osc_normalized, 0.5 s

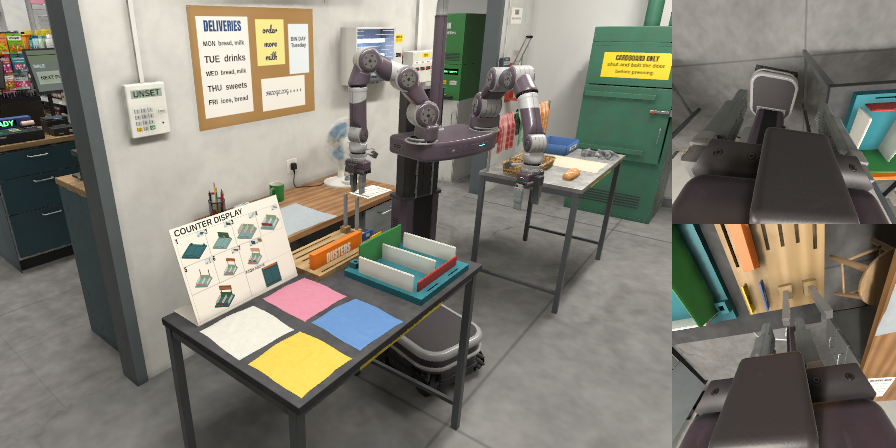R -32 -434 224, 1 0 -100, -96 -26 -1, 30. L 457 -25 224, 0 0 -100, 0 -100 0, 94. Base. Camera 1468 -1557 832, -77 52 -37, 56 83 -1

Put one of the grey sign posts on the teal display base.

[-0.011, -0.002, -0.240, 0.000, 0.000, 0.000, 0.37, 0.000, 0.000, 0.000, 0.000, 0.000, 0.000, -1.00, 0.000, 0.000, 0.000]
